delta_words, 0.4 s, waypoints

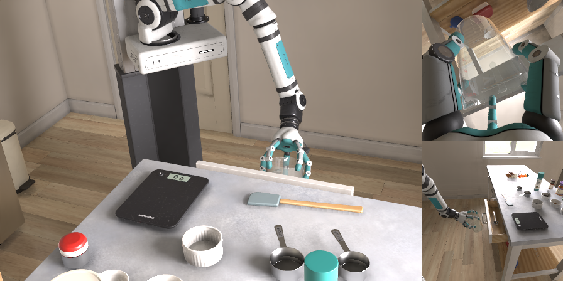R 146 980 1471, -21 55 -80, -6 -83 -56, 135, tips 0 -85 146, 64 -20 147, 43 58 147, -41 55 147, -58 -19 147. Camera 1004, -4 50 87, 100 8 0

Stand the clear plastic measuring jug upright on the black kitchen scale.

R right 6 up 146 away 13 tipaway 8 tipright 4 close 15t500518503i477506498m487482501r515486500l520508497
